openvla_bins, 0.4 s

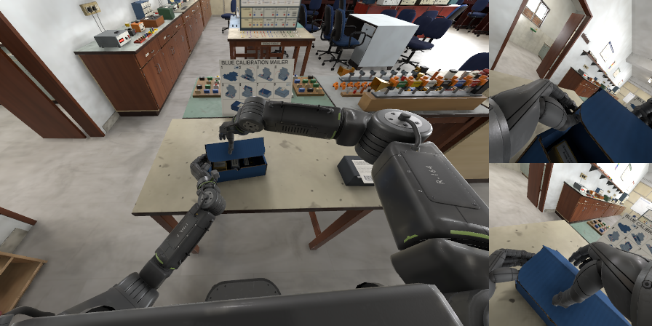R -67 -69 590, -22 69 69, -42 -70 57, 66, tips 12 0 105, 18 78 105, 3 79 105, -10 78 102, -23 78 90. L -149 -22 634, 24 -63 74, 97 24 -11, 1, tips 13 -29 104, 18 -43 105, 4 -42 104, -10 -41 101, -23 -48 92. Base. Head -4 50. Camera 591, 0 -64 -77

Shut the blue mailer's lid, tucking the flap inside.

128 129 129 129 128 128 207 128 128 128 128 128 128 128 128 128 128 128 128 128 128 128 128 128 128 128 128 128 0 128 128 128 128 128 128 128 128 128 128 128 128 128 128 128 128 128 128 128 128
